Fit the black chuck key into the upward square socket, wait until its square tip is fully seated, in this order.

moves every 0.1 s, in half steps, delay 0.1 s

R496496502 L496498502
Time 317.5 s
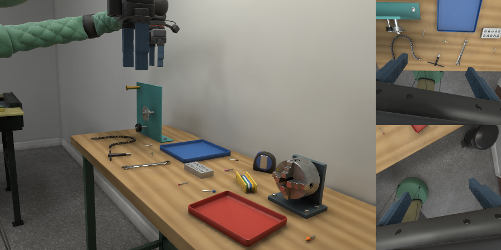C513 R475506392500600500536500407110e395503309 L468510547500600500536500407110e378467636

R494500510500508500500
R488506522500520500500
R481510540500532500500e526526514
R475514554500544500500e536528523
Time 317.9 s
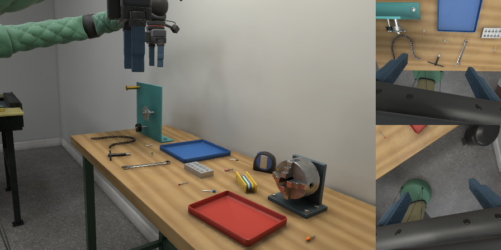C513 R473508397499600500523500403110e397505310 L468510547500600500536500407110e378467636

R469520567500554500500e544536529
R465528579500562500500e547536531
R462532587500568502500e547518531
R462532589502570502500e547512533
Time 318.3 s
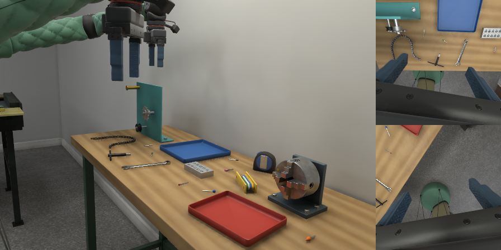C513 R466514413499600500478499402110e405509315 L468510547500600500536500407110e378467636

R460532591502570502500e547510533
R458538593502570504500e555524543
R460538595504568504500e555528545
R458542599506570504495e553522545
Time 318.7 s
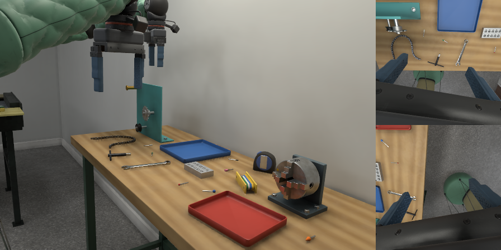C513 R458523433497600502432499426110e415512323 L468510547500600500536500407110e378467636

R458542599506568502500e553526549
R458544603508570502491e555538555
R458546603510568502500
R456548605510568502492
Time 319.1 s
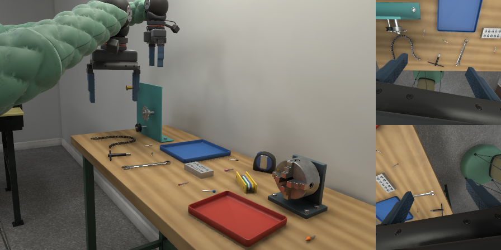C513 R449533455498600508405500470100e426518334 L468510547500600500536500407110e378467636

R460548603512568502500
R458552607512570500494
R458554607514570498500
R460554605514566496495
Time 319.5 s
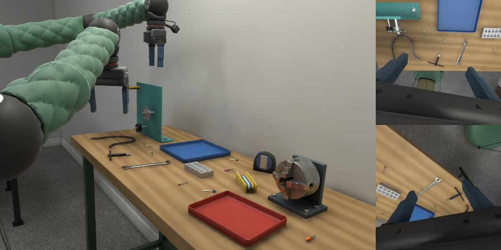C513 R441545478504599516402500521086e436530350 L468510547500600500536500407110e378467636

R462554603516566494500
R464556605516566490500
R464558603516566488500
R464556599516564486500e526574614
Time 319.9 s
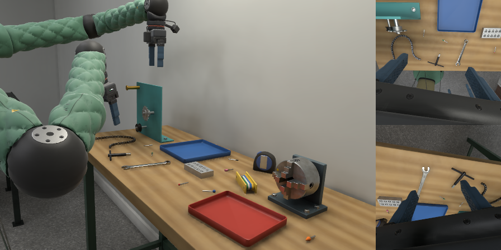C513 R433558500519596522424500565081e444546372 L468510547500600500536500407110e378467635

R466554591514562482500e536532607
R471550584512556480500e546488605
R477542570510548482500e544468595
R481534554508538484500e537466583
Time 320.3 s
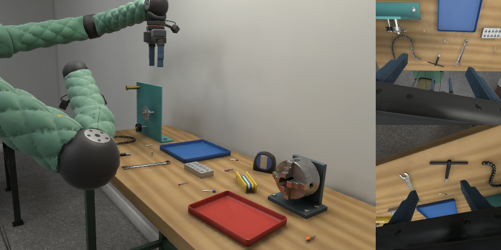C513 R427569518540590519457500590081e452547396 L468510547500600500536500407110e379467635

R485526540506530486500e531464569
R488518528504520490500e525464552
R492508514502512494500e515474530 L498496498
R496500504
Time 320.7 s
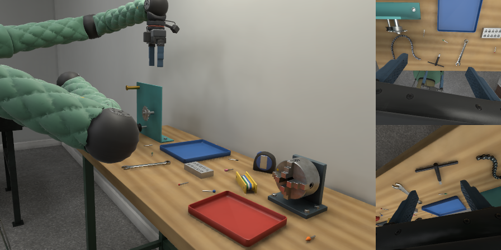C513 R425574524550586514473500596081e458540408 L468510547500600500536500407110e379467635

hold
hold
hold
hold
hold
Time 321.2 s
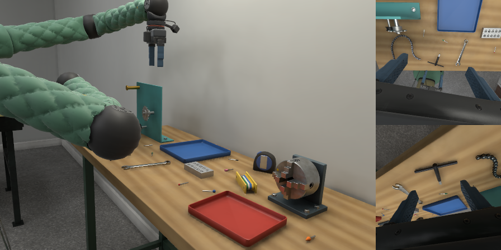C513 R425574524550586514473500596081e458540409 L468510547500600500536500407110e379467635

R496496500
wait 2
R498498500500500500490
R506508502e504480494
R514520502500500500460e508464490
R520532502500500500460e504478484
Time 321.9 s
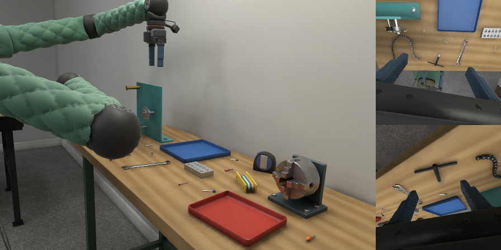C513 R426575525550586514473500596068e459536408 L468510547500600500536500407110e379467635

R524542504500500500475
R526546506
R526546506
R522542504
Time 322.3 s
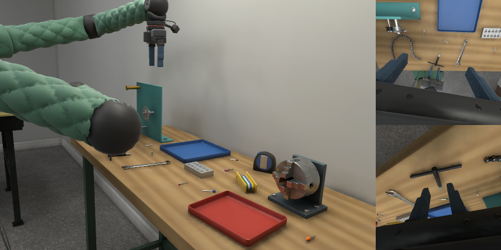C513 R431585526550586514473500596032e458538406 L468510547500600500536500407110e379467635

R516534504
R512524502
R508514502
R504508502
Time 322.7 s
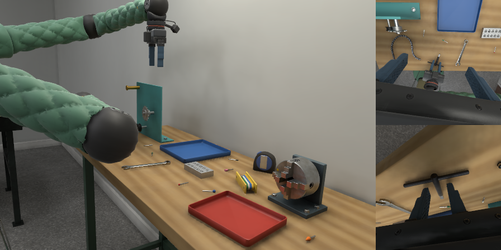C513 R435592527550586514473500596032e457541404 L468510547500600500536500407110e379467635

hold
hold
R496496500500502500468
hold
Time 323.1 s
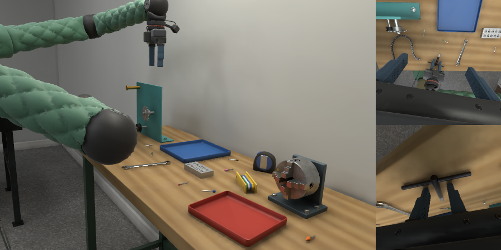C513 R436593527550586514473500596032e457541404 L468510547500600500536500407110e379467635

R498498500500500500500
hold
hold
hold
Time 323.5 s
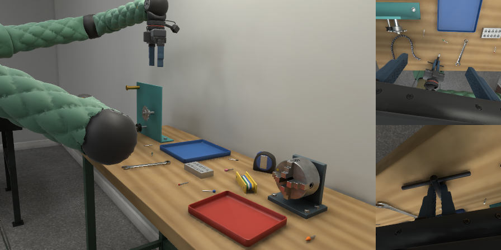C513 R436593527550586514474500596011e457541404 L468510547500600500536500407110e379467635

R500476498e504486500
R504452496500496500500e508470492
R512430492500486500500e508454474
R522422484500476500500e505442452
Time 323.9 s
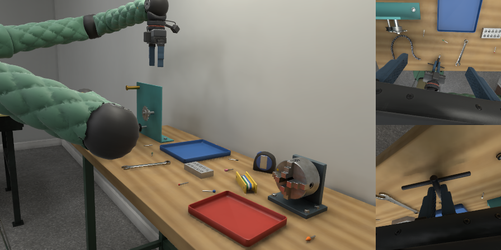C513 R437585526549586516469500595011e458535402 L468510547500600500536500407110e379467635

R534418477500460502500e497428420
R545424471498446504500e488424396
R553432465498440506500e476428390
R561436459496438506500
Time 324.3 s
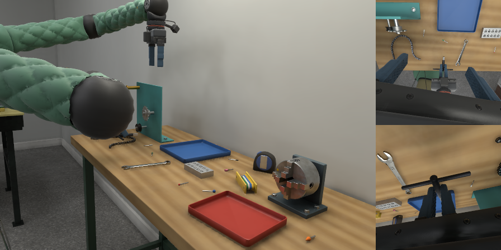C513 R447569520538587530437500578011e456519382 L468510547500600500536500407110e379467635

R567442453492438508500
R573448447488442510500
R583452441484444510500
R589454434480444510500
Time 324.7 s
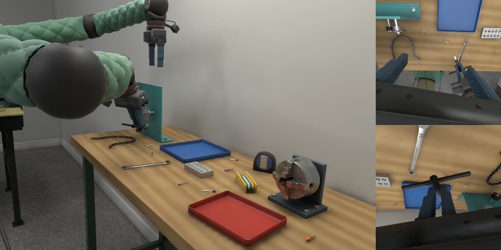C513 R463558509517592535410500543011e450507364 L468510547500600500536500407110e378467635

R593460430478446508500
R591466430474450506500e502468500
R597470426470452503500
R597472424468454499500
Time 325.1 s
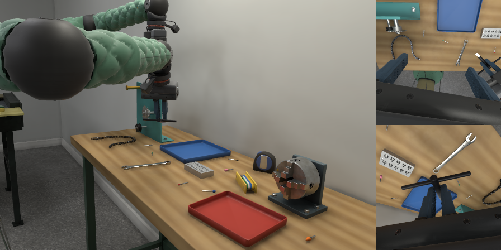C513 R485551493501598521400500506011e448499360 L468510547500600500536500407110e378467635

R597478424466456497500
R601480422462458495500
R603484422460462491500e521472540
R603486422458462487500e521468542
